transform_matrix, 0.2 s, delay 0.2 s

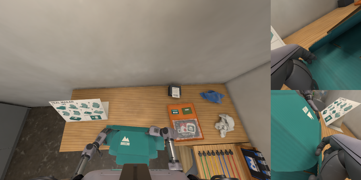R 139 -139 866, -17 15 -97, 28 96 10, 29, tips 16 17 109, 24 76 109, 5 44 74, -11 40 66, -27 38 60. L 114 262 814, 2 -26 -97, -96 27 -9, 96, tips 14 19 119, 26 -105 124, 5 -107 125, -16 -106 122, -40 -102 103. Base. Head 0 69. Camera 216 0 1793, 36 0 -93, 0 -100 0
right matrix: -0.946 0.278 -0.168 0.139 0.254 0.955 0.150 -0.139 0.202 0.100 -0.974 0.866; gripper: 0.029; thumb: 0.016 0.017 0.109; index: 0.024 0.076 0.109; middle: 0.005 0.044 0.074; ring: -0.011 0.040 0.066; little: -0.027 0.038 0.060
left matrix: -0.288 -0.957 0.020 0.114 -0.927 0.274 -0.258 0.262 0.242 -0.093 -0.966 0.814; gripper: 0.096; thumb: 0.014 0.019 0.119; index: 0.026 -0.105 0.124; middle: 0.005 -0.107 0.125; ring: -0.016 -0.106 0.122; little: -0.040 -0.102 0.103
base: 0.000 0.000 0.000
head: 0.000 1.200

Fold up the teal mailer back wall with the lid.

right matrix: -0.960 0.271 -0.071 0.103 0.261 0.957 0.129 -0.138 0.103 0.105 -0.989 0.824; index: 0.024 0.077 0.110
left matrix: -0.274 -0.962 0.012 0.110 -0.927 0.260 -0.270 0.260 0.256 -0.085 -0.963 0.805; thumb: 0.016 0.016 0.121; middle: 0.005 -0.106 0.125; ring: -0.016 -0.103 0.122
head: -0.001 1.200
